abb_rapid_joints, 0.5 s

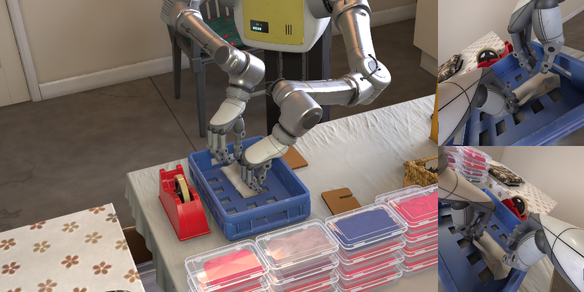R joints 102 13 -91 51 -111 68 -90, 762 131 72, 11 12 -99, 94 -35 7, 17, tips 16 34 134, 25 67 135, 6 67 136, -11 68 132. L joints 62 38 -33 67 77 -73 -17, 806 218 38, -6 -9 -99, -69 72 -2, 0, tips 17 -42 135, 25 -54 136, 6 -52 136, -11 -51 132. Torso joints 527. Camera 2055 782 1030, -74 -39 -54, -43 90 -7
T_ROB_R: MoveAbsJ [101.9,12.5,-90.9,50.9,-111.0,67.8,-89.8], vmax, fine, tool0;
T_ROB_R: g_MoveTo 16.9;
T_ROB_R: Set_thumb [15.8,33.9,134.2];
T_ROB_R: Set_index [24.8,66.8,135.0];
T_ROB_R: Set_middle [6.3,67.1,135.7];
T_ROB_R: Set_ring [-11.2,67.7,131.5];
T_ROB_L: MoveAbsJ [61.8,38.2,-32.7,67.5,77.1,-73.2,-16.5], vmax, fine, tool0;
T_ROB_L: g_MoveTo 0.0;
T_ROB_L: Set_thumb [17.0,-42.1,135.4];
T_ROB_L: Set_index [25.4,-54.5,135.7];
T_ROB_L: Set_middle [6.2,-52.3,135.7];
T_ROB_L: Set_ring [-11.2,-51.4,131.7];
Set_torso [527.4];

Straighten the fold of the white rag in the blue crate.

T_ROB_R: g_MoveTo 17.2;
T_ROB_R: Set_thumb [16.1,33.7,134.2];
T_ROB_R: Set_index [24.8,66.9,135.0];
T_ROB_R: Set_middle [6.3,67.2,135.6];
T_ROB_L: MoveAbsJ [62.6,37.9,-32.7,66.3,77.2,-73.4,-17.0], vmax, fine, tool0;
T_ROB_L: Set_thumb [18.9,-61.6,128.7];
T_ROB_L: Set_index [22.2,-43.4,131.8];
T_ROB_L: Set_middle [5.8,-46.6,132.7];
T_ROB_L: Set_ring [-11.2,-52.1,131.6];
